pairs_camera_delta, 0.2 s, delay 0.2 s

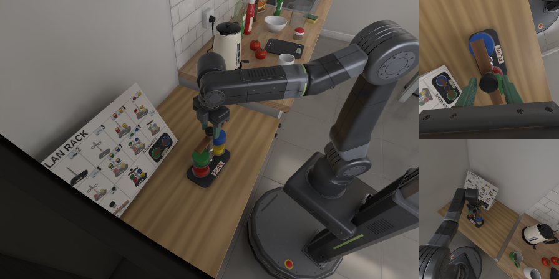R 2 -30 713, -1 62 79, 70 57 -43, 44. Camera 757, 2 -62 -78

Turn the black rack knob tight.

position x=+0 y=-1 z=-2 rotation rx=+0.0 ry=+0.3 rz=+0.2 grip=+16
